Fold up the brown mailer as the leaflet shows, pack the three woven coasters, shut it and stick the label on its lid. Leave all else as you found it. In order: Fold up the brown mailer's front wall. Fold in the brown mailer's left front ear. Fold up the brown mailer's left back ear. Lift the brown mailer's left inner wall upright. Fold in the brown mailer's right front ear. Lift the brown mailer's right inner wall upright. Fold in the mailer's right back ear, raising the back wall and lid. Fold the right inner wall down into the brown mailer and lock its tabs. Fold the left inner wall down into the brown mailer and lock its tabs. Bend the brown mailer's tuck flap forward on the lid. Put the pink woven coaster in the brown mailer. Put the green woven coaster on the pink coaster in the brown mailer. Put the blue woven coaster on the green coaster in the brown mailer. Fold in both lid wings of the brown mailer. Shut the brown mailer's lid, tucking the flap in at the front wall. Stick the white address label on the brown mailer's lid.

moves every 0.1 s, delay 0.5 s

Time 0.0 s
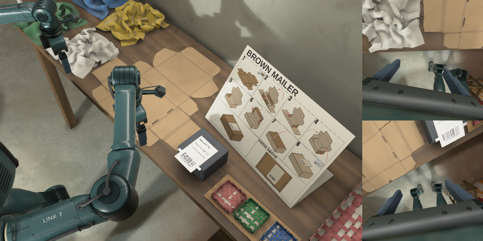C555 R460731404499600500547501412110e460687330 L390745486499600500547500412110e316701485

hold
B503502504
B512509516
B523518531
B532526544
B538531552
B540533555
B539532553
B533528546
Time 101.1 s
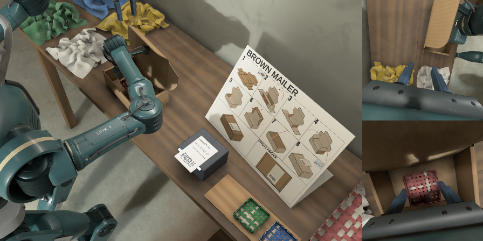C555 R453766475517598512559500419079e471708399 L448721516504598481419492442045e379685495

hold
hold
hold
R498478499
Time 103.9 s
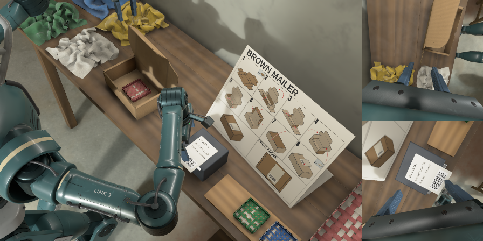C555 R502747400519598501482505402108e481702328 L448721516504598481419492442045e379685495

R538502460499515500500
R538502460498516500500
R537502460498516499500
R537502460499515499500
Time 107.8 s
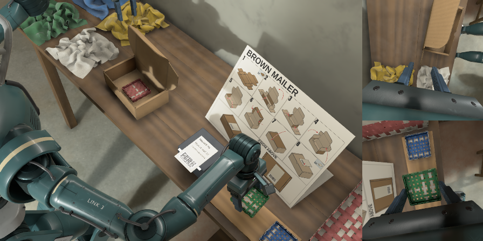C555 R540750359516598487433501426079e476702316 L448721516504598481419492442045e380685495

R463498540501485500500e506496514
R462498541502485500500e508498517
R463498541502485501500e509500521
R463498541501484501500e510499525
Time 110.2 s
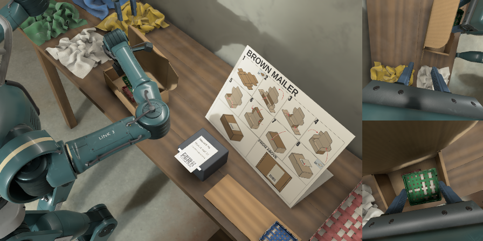C555 R456750468517598512554501416079e476701393 L447721516504598481419492442045e380685495

hold
hold
hold
hold
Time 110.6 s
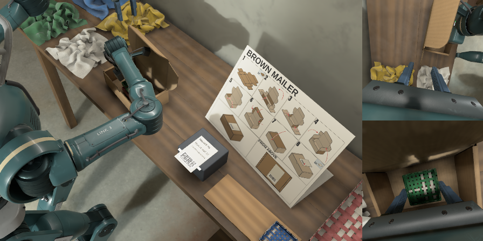C555 R454766475517598512559500419079e471708399 L448721516504598481419492442045e380685495

R498478498
R497456496500501500500
R499448489500503500500
R504457479500505501512
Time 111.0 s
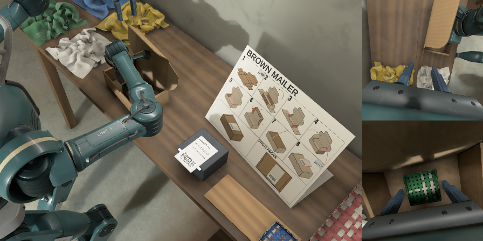C555 R454768475517598513559500419096e471709399 L448721516504598481419492442045e380685495

R513473467501508502500
R520488457502511502500
R524496452502513502500
R524498451502513502500
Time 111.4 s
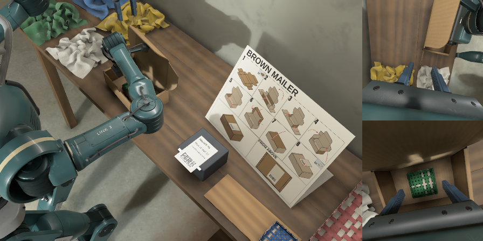C555 R453757473517598513559500419096e472705398 L447721516504598481419492442045e380685495

R524499451502513502500
R524499451502513502500e510500448
R527499453501513501500e506498449
R531500455500513501500
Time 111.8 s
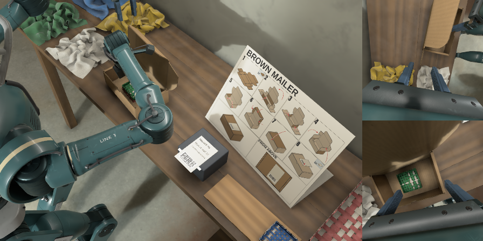C555 R459747458517598513547503412108e479699386 L448721516504598481419492442045e380685495

R535501458499513501500
R537501459499513500500
R538501460499513500500
R538502460499513500500
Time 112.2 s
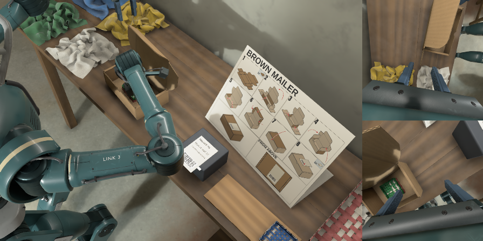C555 R469746438517598513530508405108e485700364 L448721516504598481419492442045e380685495

R538502460498513500500
R538502460498513500500
R538502460499512500500
R538502459499512500500
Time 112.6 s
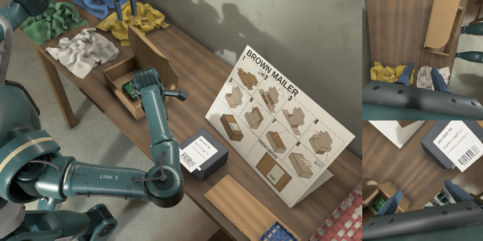C555 R484746420519598509511507401108e485700344 L448721516504598481419492442045e380685495

R538501459499513500500
R538501460498513500500
R538502460498513500500e491498485
R537502460499512499500e492497487
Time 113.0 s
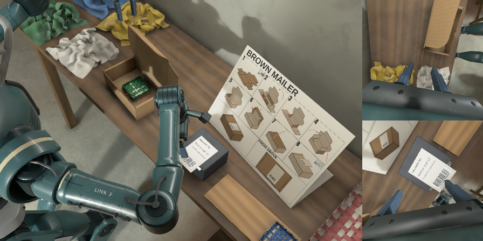C555 R500747403519598504492506400108e482702329 L448721516504598481419492442045e380685495

R537501460499512499500
R537502460499513500500
R538502460498513500500
R538502460498512499500
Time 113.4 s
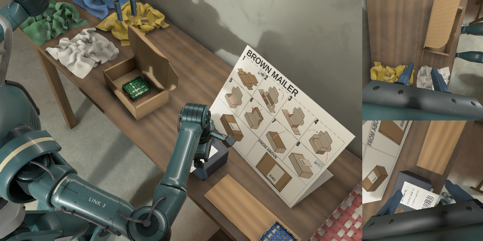C555 R516748385519598499474504404108e478702319 L448721516504598481419492442045e380685495

R537501461499512499500
R537501460499513500500
R537501460499513500500
R536501461498512499500
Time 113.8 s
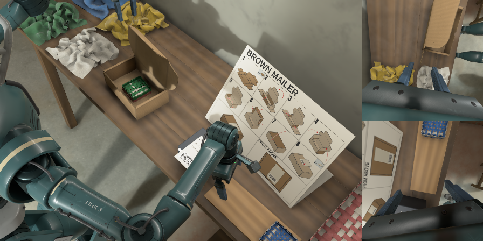C555 R532749368518598494456503410108e475702314 L448721516504598481419492442045e379685495

R535501463498512499500
R534501466499511499500
R523501476499507499500
R510500490499503500500
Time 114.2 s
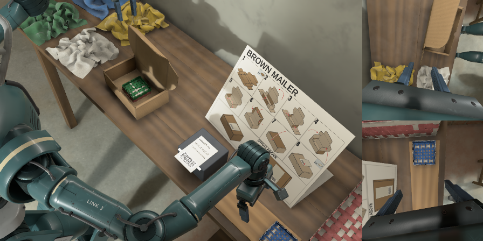C555 R548749351516598490440501420108e476702316 L448721516504598481419492442045e379685495

hold
hold
R500513500500500499496
R501526499
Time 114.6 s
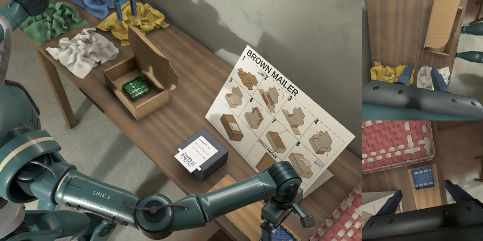C555 R562750336514598486428501431108e481702326 L448721516504598481419492442045e379685495

R501533499499501500500
R501533500499501500494
R500533500
R500530499500500499494
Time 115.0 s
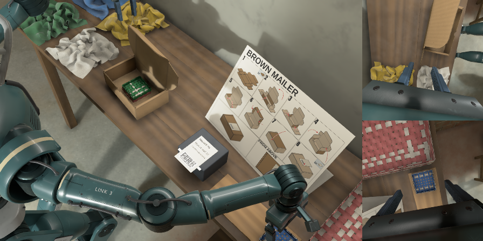C555 R563750335514598485427500432108e482702329 L448721516504598481419492442045e379685495

R500519500
R500506500501500500494
R500500500
R500500500500500500494
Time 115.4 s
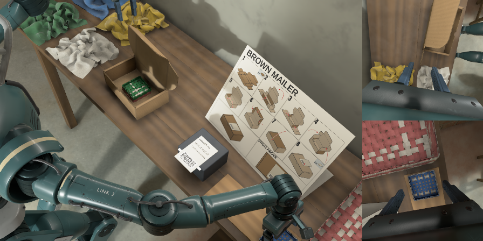C555 R563764334514598484426500433098e482706330 L448721516504598481419492442045e379685495

R500500500
R500500500500500500495
hold
R500500500500500500494
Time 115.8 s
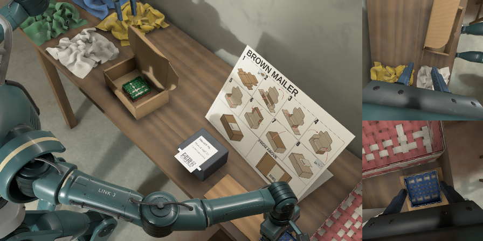C555 R563770334515598485426501433086e482710330 L448721516504598481419492442045e379685495

hold
hold
R500476500
R499453502
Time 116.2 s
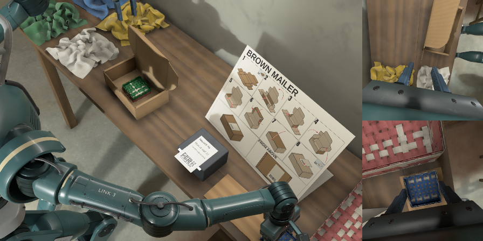C555 R563770334515598485426501433079e482710330 L448721516504598481419492442045e379685495

R491447509500498500500
R483458518500494500500e492483479 Le500500500
R473476529501490500500
R465491538501488501500
R461499543501487501500
R460500544501487501500
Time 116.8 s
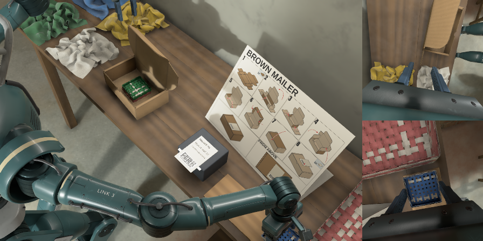C555 R563761335515598485426501433079e482706329 L448721516504598481419492442045e380685495

R460500543502486501500
R461500543502486501500
R460500543502486501500
R460500544501487501500
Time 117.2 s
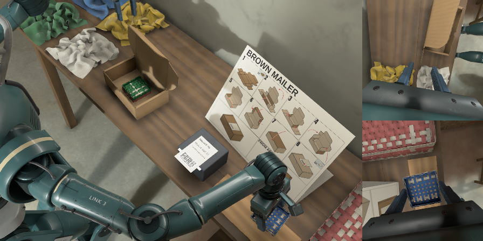C555 R553749346517598487435501424079e478702318 L447721516504598481419492442045e380685495

R461500544501487501500
R461499544501486501500e505498511
R460499543501486500500e506497513
R460499543502486500500e508498517
